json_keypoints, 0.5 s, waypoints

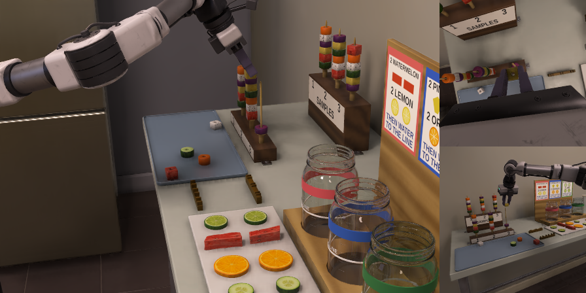R 823 194 222, 49 11 -87, 23 -97 0, 22. Base. Camera 839 -1265 643, -6 92 -39, 100 5 -4
{"arm": {"points": [764.1, 179.8, 325.9, 817.9, 214.1, 222.1, 827.6, 172.9, 222.2]}, "base": [0.0, 0.0, 0.000]}

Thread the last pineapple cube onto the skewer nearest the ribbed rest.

{"arm": {"points": [785.1, 185.3, 321.8, 839.6, 217.0, 217.9, 848.0, 180.1, 218.0]}, "base": [-0.2, 0.0, 0.000]}
